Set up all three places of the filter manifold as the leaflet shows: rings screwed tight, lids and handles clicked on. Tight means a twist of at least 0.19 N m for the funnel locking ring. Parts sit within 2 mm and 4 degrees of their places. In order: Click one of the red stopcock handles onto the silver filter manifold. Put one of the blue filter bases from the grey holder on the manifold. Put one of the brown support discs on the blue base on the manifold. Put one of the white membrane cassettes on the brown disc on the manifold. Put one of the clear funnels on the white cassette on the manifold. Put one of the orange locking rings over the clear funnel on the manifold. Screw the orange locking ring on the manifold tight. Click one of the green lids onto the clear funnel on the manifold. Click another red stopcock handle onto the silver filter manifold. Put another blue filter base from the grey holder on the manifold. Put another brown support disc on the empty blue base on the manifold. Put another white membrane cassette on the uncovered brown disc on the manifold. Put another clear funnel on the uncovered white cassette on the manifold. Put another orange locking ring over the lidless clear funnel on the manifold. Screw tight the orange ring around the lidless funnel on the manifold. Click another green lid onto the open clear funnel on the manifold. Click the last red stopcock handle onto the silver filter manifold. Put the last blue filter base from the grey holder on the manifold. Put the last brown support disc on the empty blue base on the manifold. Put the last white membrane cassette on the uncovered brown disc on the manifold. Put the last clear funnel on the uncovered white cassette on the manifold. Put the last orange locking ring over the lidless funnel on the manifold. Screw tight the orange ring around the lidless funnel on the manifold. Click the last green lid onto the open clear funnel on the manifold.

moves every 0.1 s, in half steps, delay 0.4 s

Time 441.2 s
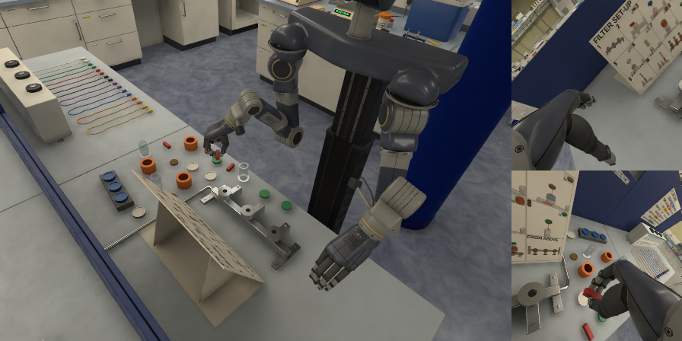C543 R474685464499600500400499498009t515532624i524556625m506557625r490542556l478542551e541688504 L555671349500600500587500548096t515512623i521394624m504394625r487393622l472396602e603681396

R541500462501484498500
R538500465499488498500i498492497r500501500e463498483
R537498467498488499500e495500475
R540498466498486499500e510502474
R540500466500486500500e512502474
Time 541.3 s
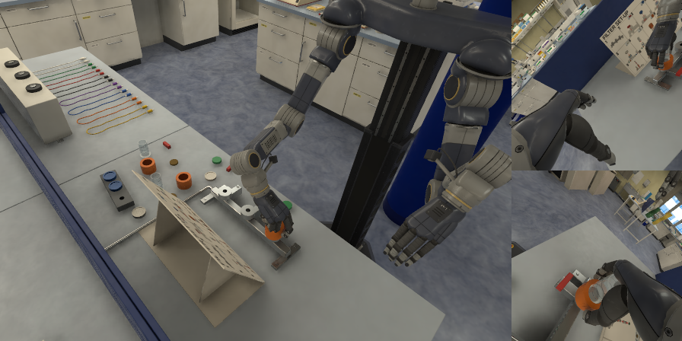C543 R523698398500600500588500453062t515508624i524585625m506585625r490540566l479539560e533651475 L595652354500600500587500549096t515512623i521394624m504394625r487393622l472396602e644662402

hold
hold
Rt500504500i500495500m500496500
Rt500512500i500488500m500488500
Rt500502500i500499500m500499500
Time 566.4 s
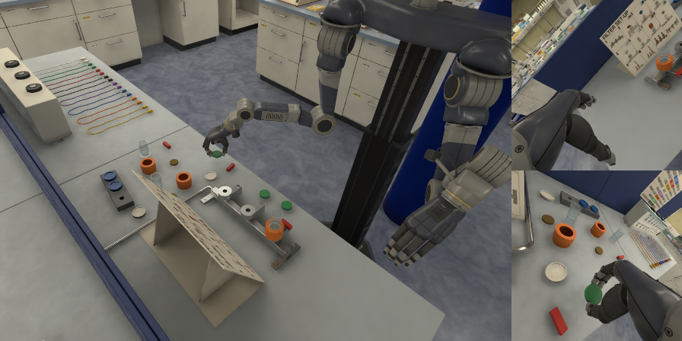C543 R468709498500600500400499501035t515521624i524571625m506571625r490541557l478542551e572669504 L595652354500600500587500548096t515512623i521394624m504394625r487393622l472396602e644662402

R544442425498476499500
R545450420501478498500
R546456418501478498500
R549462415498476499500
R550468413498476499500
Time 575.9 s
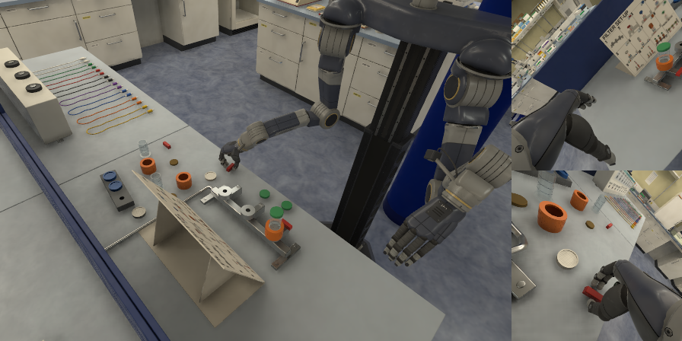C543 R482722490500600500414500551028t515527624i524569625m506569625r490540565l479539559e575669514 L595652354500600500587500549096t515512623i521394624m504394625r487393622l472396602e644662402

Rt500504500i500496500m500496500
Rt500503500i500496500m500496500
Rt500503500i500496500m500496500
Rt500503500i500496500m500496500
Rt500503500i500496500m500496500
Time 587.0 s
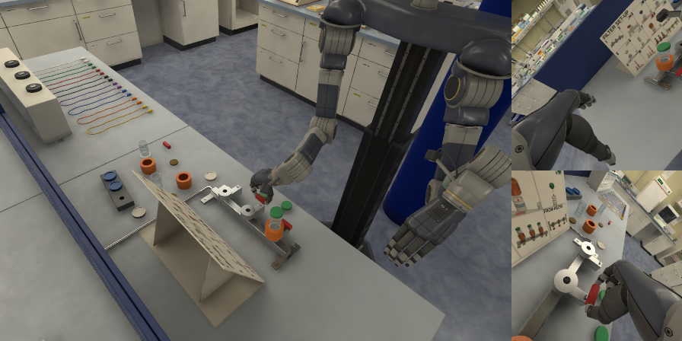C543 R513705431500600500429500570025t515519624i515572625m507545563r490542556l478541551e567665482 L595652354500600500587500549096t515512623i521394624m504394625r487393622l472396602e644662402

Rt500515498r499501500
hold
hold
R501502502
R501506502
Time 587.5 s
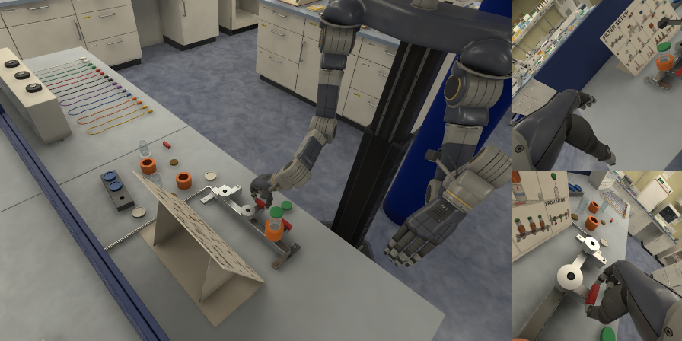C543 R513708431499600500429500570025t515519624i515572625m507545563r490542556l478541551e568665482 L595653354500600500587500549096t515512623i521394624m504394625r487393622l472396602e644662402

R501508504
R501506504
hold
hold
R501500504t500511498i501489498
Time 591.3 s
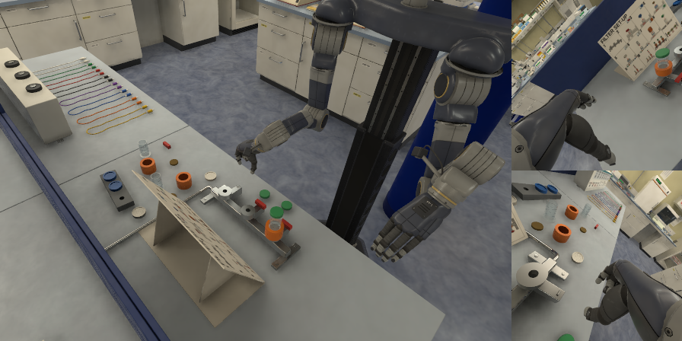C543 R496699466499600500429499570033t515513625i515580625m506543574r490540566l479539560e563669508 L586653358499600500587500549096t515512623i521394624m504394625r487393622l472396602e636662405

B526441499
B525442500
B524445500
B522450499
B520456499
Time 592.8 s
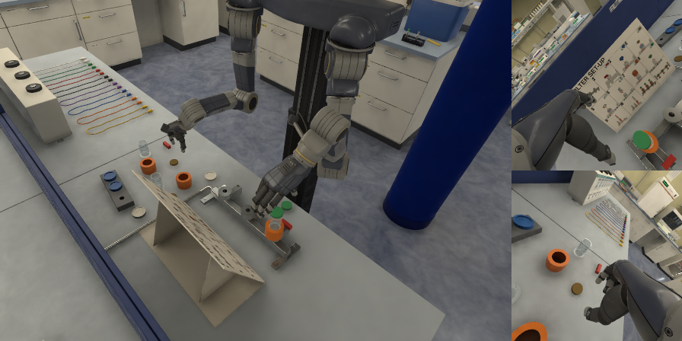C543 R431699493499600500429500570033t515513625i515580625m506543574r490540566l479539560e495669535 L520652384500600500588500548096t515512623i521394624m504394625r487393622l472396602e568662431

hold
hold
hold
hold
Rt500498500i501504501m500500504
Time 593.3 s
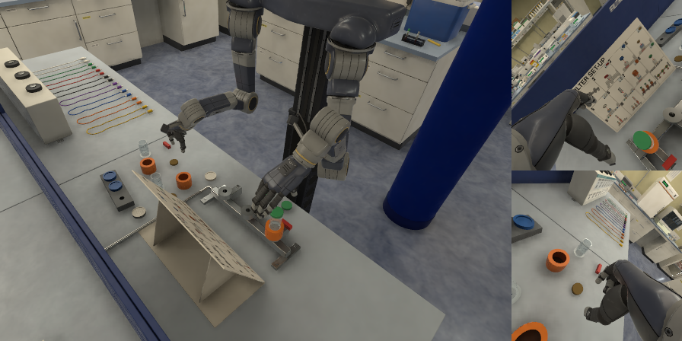C543 R430699493499600500429500570033t515513625i515580625m506543574r490540566l479539560e495669535 L519652384500600500588500548096t515512623i521394624m504394625r487393622l472396602e568662431

Rt500490501i503513502m499505523
Rt500481500i505519500m498529544
Rt500478498i506517498m497554543
Ri506513497m499550525
Ri504507498m503532505
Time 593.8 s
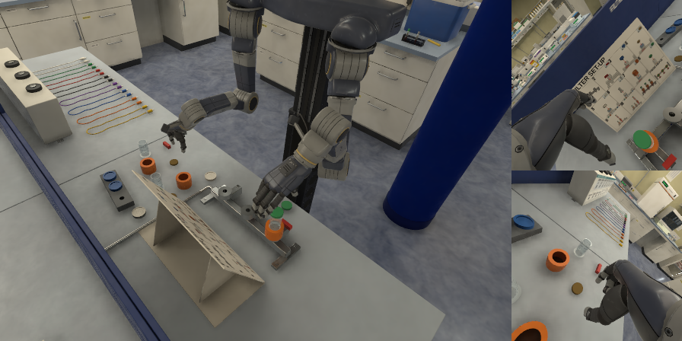C543 R430699493499600500429500570036t515512625i515583626m507543578r490540566l479539560e495669535 L519652383500600500588500548096t515512623i521394624m504394625r487393622l472396602e568662431

Rm503515499
hold
R498498501t500503501i500493501m501495500
R487492494500494500500t500512501i500484501m500487500
R476488482500486500500t500511501i500485501m500488500
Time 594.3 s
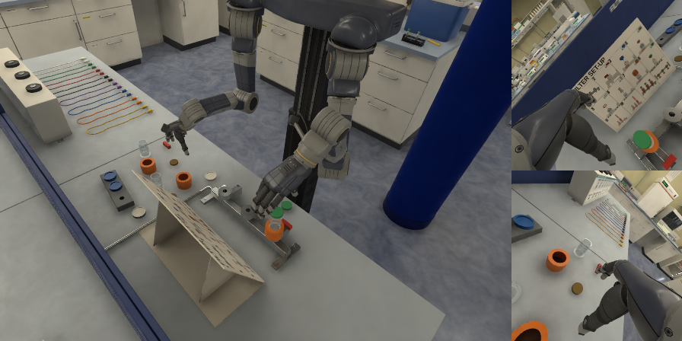C543 R430699493499600500429500570096t515489623i523605624m505601626r490540566l479539560e495669535 L520652384500600500588500548096t515512623i521394624m504394625r487393622l472396602e568662431

R455490468500478500500t500512500i500495500m500490500
R436496455500472500500t500503500i500497500m500495500
R429498451500468500500t500505500m500496500
R430498449498468499500m500499500
R430500449498468501500t501509500i500497500m500497500r500500498l500500498
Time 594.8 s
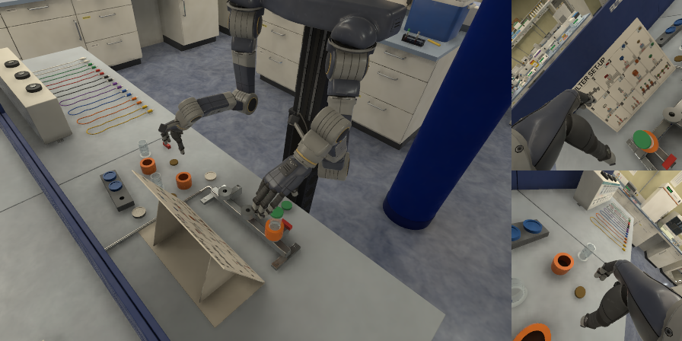C543 R426697490500600500424500565077t515500625i524590625m506592625r490540566l479539560e495669532 L520652384500600500588500548096t515512623i521394624m504394625r487393622l472396602e568662431

R430500449499466502500t501500500i500499500m500499500r500500501l500499500
R430498449499466502500t500499500r500500501l500500501
R430498449499468502500m500501500l500500501
R430500449499468502500
R428500449498468501500
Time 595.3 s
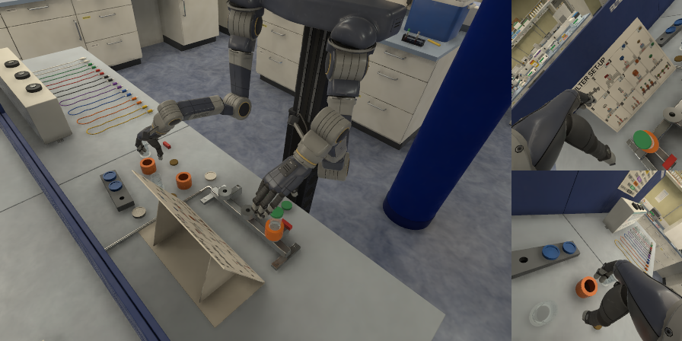C543 R405697474500600500407500537063t515509625i524587625m506587625r490540565l479539559e486666516 L519652383500600500588500548096t515512623i521394624m504394625r487393622l472396602e568662431

R427498451498468501500
R433498452500468500500
R447498461499474502500
R461498471498482501500
R481498486498490501500
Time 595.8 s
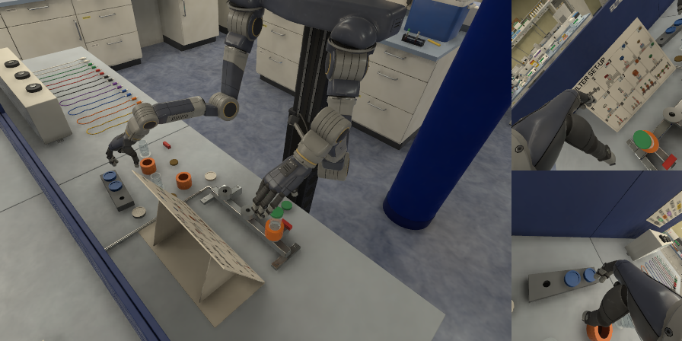C543 R385697460500600500400500507066t515506625i524587625m506587625r490540566l478539560e473659505 L519652383500600500588500548096t515512623i521394624m504394625r487393622l472396602e568662431

hold
hold
hold
hold
hold
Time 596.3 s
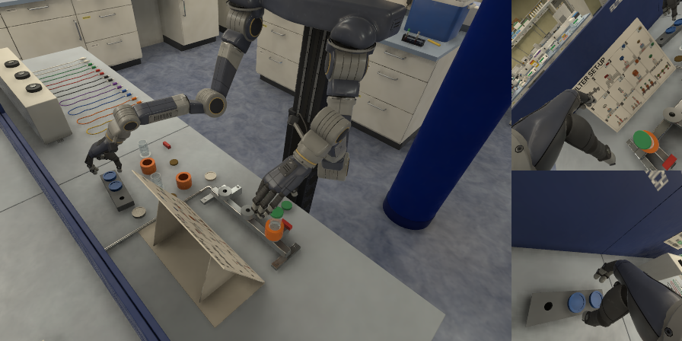C543 R375697453500600500400500492066t515506625i524587625m506587625r490540566l478539560e466653501 L519652383500600500588500548096t515512623i521394624m504394625r487393622l472396602e568662431

hold
R501500502
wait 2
R508516502
R512536502
R510548501
R504552501
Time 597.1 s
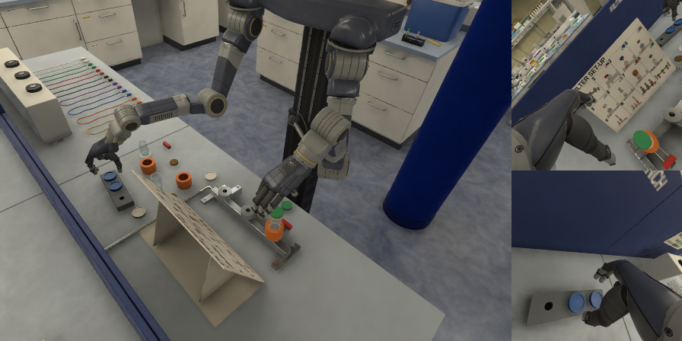C543 R376697453500600500400500492066t515506625i524587625m506587625r490540566l478539560e466654502 L519652384500600500588500548096t515512623i521394624m504394625r487393622l472396602e568662431

R501556502
R501552502
R501536502500500500500
R501520502
hold
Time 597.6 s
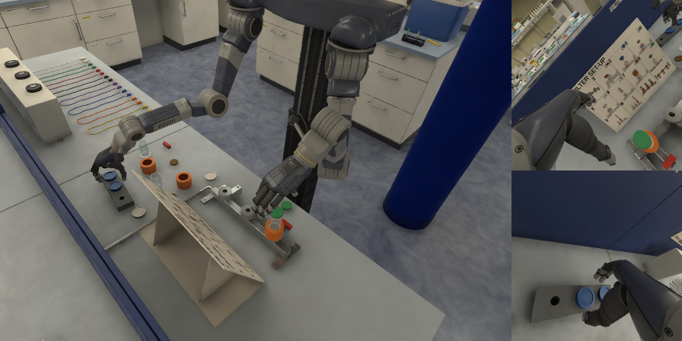C543 R377709453500600500400500492066t515506625i524587625m506587625r490540566l478539560e467655503 L519652384500600500588500548096t515512623i521394624m504394625r487393622l472396602e568662431

R501500502
hold
hold
Rt500507500i500492500m500492500
Rt500511500i500488500m500488500
Rt500511500i500488500m500488500
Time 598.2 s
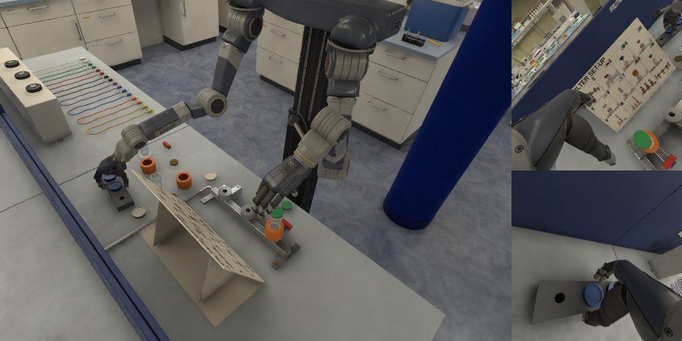C543 R377716453500600500400500492066t515506625i524587625m506587625r490540566l478539560e466655503 L520652384500600500588500548096t515512623i521394624m504394625r487393622l472396602e568662431

Rt500510500i500489500m500488500
Rt501502500i500499500m500501500
Rt501505499i499498499m500502499r500500498l501500498
Rt501505499m500502499r500500497
Rt501511498i500494499m500495499r500500497l501500497
Ri500492500m500494500r500500497
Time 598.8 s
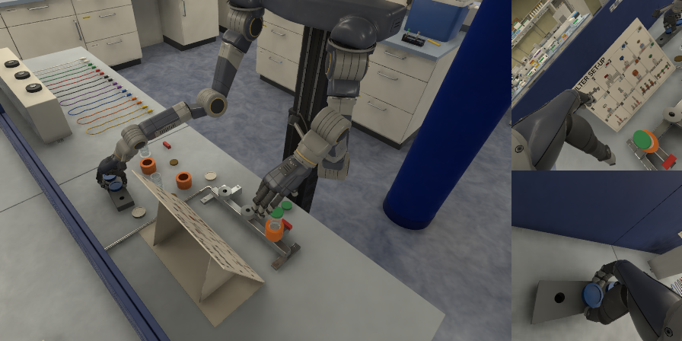C543 R377716453500600500400500492044t514515625i524575626m506573625r490540566l478539560e466655503 L520652384500600500588500548096t515512623i521394624m504394625r487393622l472396602e568662431

Rt501510498i500492499r500500497l500500497
Rt501512499i499492499m500494499r500500497
Rt501514498i499491498m500494498r500500497l500501498
Rt501515498m500493498r500501497l501501498
hold
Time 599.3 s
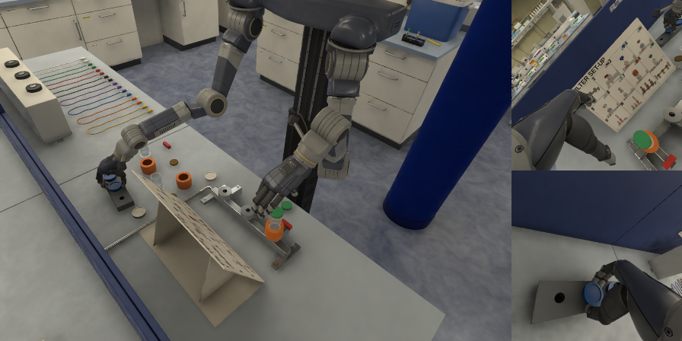C543 R377716453500600500400500492041t515518624i524574626m506574625r490540562l479539556e466655503 L519652384500600500588500548096t515512623i521394624m504394625r487393622l472396602e568662431

R501494502r500501498l500501498
R501480502
R501464502500498500500
R502456501500496500500r499501499l500501499
R511444499500490500500
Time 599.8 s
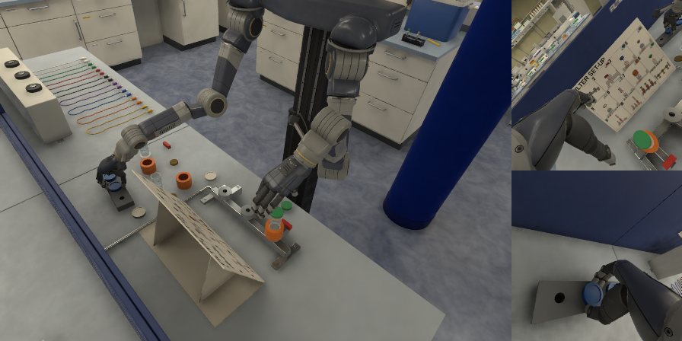C543 R377716453500600500400500492040t514518624i524573625m507573625r490541558l479540553e466655503 L519652384500600500588500548096t515512623i521394624m504394625r487393622l472396602e568662431

R526424496500478500500
R547418491500470500500r500502499
R567428485500468500500
R582442479500468500500
R591456477501466498500
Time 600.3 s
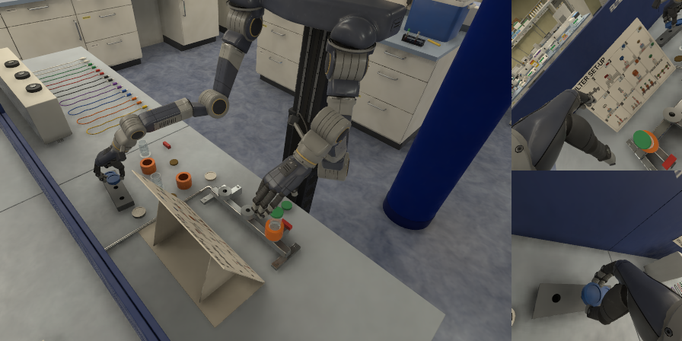C543 R379704452500600500401500486040t514518624i524573625m507573625r490542557l478542551e468656504 L519652384500600500588500548096t515512623i521394624m504394625r487393622l472396602e568662431

R595466477501466498500
R597472475499468498500
R597478475499468498500
R599482476501468498500
R600486474500468500500
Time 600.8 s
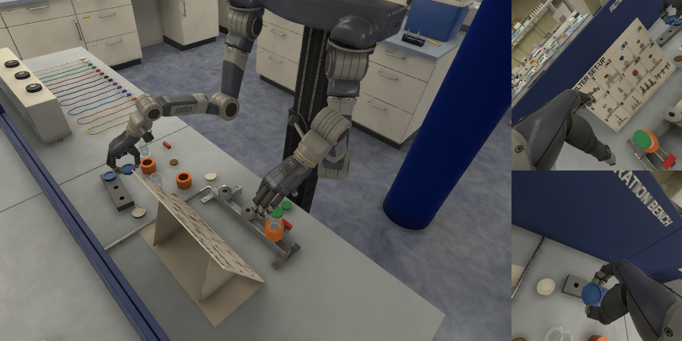C543 R399688447499600500410500456040t514518624i524573625m507573625r490543556l478542551e477661509 L520652384500600500588500548096t515512623i521394624m504394625r487393622l472396602e568662431

R600488474500466500500
R599490476501468498500
R599490476501468498500
R599494476501468498500
R599496476500468500500
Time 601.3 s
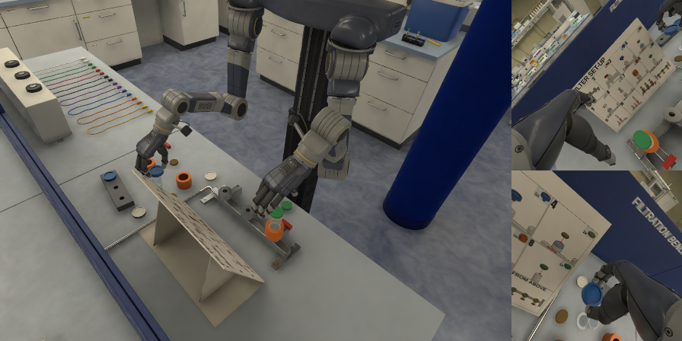C543 R426682440499600500427499431040t514518624i524573625m507573625r490543556l478542551e485665515 L520652383500600500588500548096t515512623i521394624m504394625r487393622l472396602e568662431

R599496476498468499500
R599496476499468498500
R599498476501468498500
R599498476500468500500
R599498476500468500500
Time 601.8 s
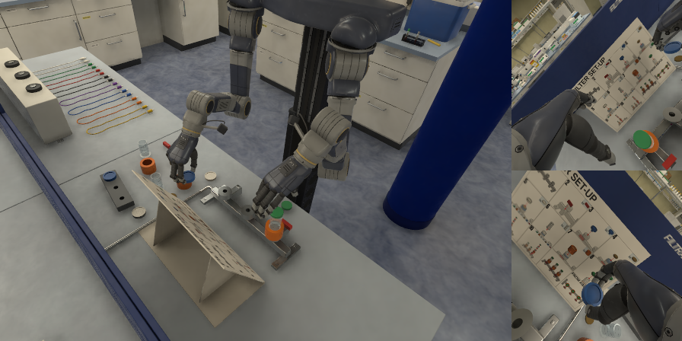C543 R454681432499600500452500412040t514518624i524573625m507573625r490543556l478542551e489667519 L520652383500600500588500548096t515512623i521394624m504394625r487393622l472396602e568662431

R599500478501468498500e513496485
R597506477501468498500t503515498
R597514477498468499500
R581522481498472499500
R553530489498478499500
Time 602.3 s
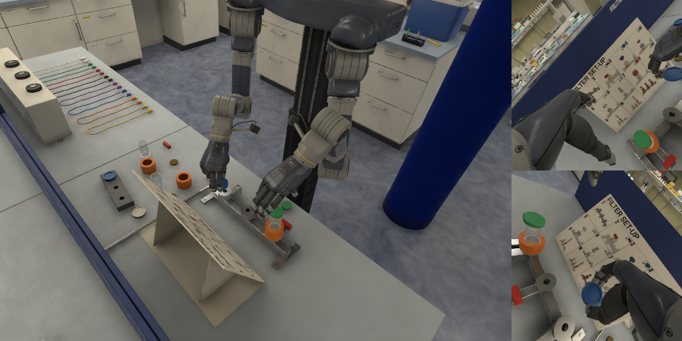C543 R482680425499600500481500402040t514518624i524573625m507573625r490543556l478542551e491667519 L520652383500600500588500548096t515512623i521394624m504394625r487393622l472396602e568662431

R526526496498486499500
R508514500t500515497
R501502502
hold
hold
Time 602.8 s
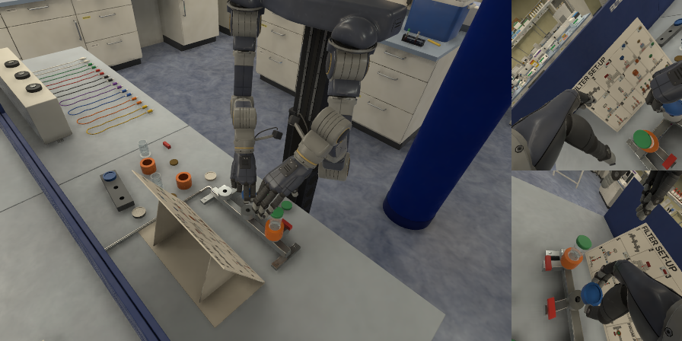C543 R502686419499600500507500400040t516518625i524573625m507572625r490543556l478542551e493666516 L520653383500600500588500548096t515512623i521394624m504394625r487393622l472396602e568662431

hold
R499498504
R499496504
hold
R499498504
R499498504
hold
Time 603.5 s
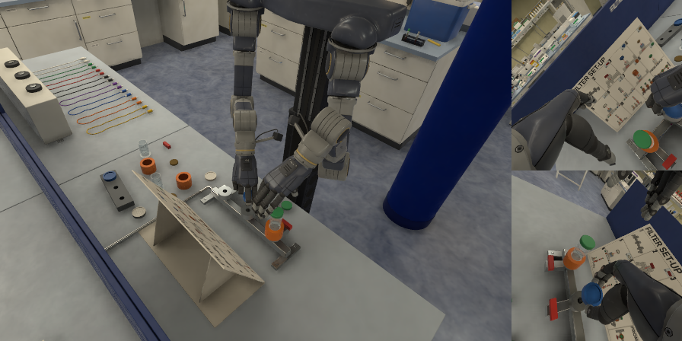C543 R503687419500600500508500400040t515518624i524573625m507573625r490543556l478542551e493666516 L520653383500600500588500548096t515512623i521394624m504394625r487393622l472396602e568662431

R499502502
R496516501
R491532501
R493544502
R497546503
R501536504500500500500
R501524502
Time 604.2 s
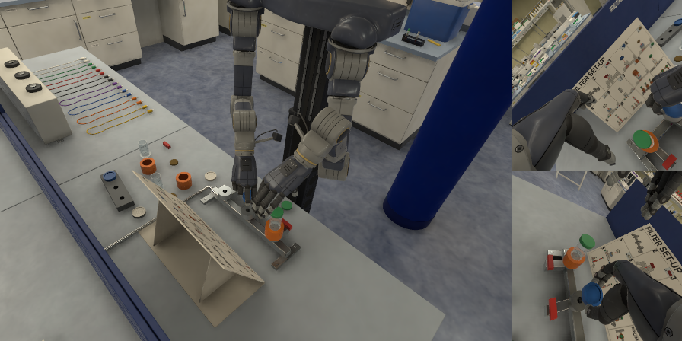C543 R502689419500600500508500400040t515518624i524573625m507573625r490543556l478542551e493666517 L520652383500600500588500548096t515512623i521394624m504394625r487393622l472396602e568662431

R501520502
R499520502
R499516504
R499510504
R501506502
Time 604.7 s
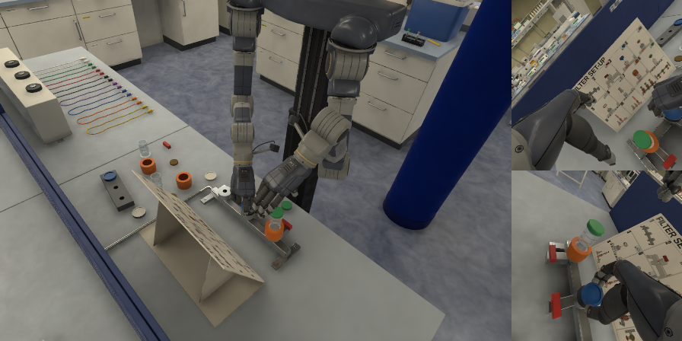C543 R502699419500600500508500400040t515518624i524573625m507573625r490543556l478542551e493667520 L520652383500600500588500548096t515512623i521394624m504394625r487393622l472396602e568662431

hold
hold
hold
Rt500508499i499496499m500497499
R499498504t500501500i500500501m500499500
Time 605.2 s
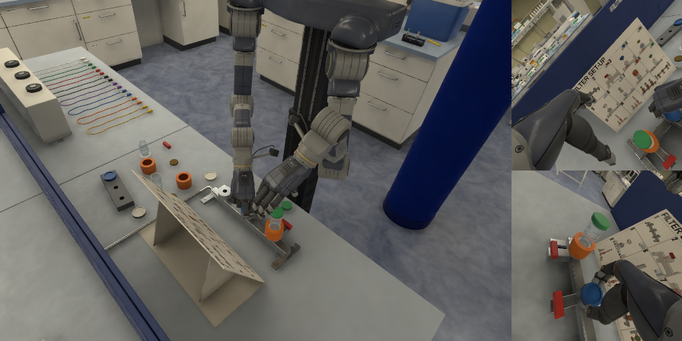C543 R502703419500600500508500400040t515518624i524573625m507572625r490543556l478542551e493667521 L520652383500600500588500548096t515512623i521394624m504394625r487393622l472396602e568662431

Rt500499500i500502500m500502500
Rt500497500i500503500m500503500
Rt500496500i500504500m500504500
Rt500494500i500507500m500507500r500499502l500499501
Rt500497500r500498505l500499503
Rm500504500r500499504l500499503
Rr500497504l501498506
Rr500498504
Rl500500503
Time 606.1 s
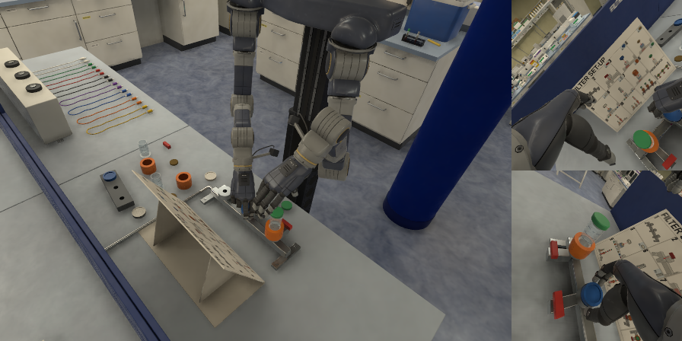C543 R501703419500600500508500400051t515512624i524579626m507578625r490543556l478542551e493667521 L520652383500600500588500548096t515512623i521394624m504394625r487393622l472396602e568662431

Rr500500502l500500502
R499496502r500500502
hold
R501492502r500501502
R501486502
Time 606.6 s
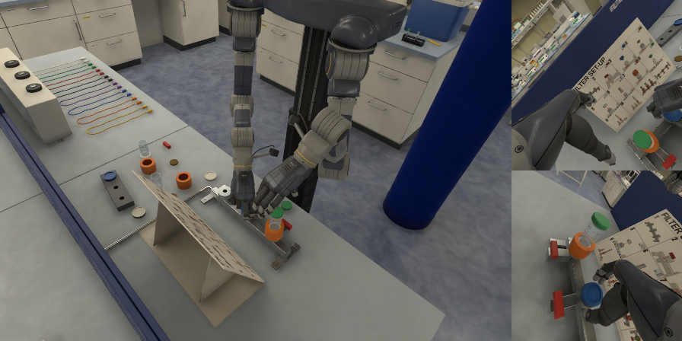C543 R501703419500600500508500400056t515511624i524582625m507582625r490540564l478539558e493667521 L520652383500600500588500548096t515512623i521394624m504394625r487393622l472396602e568662431

R501474502
R499456502
R499458504
R499480504
hold
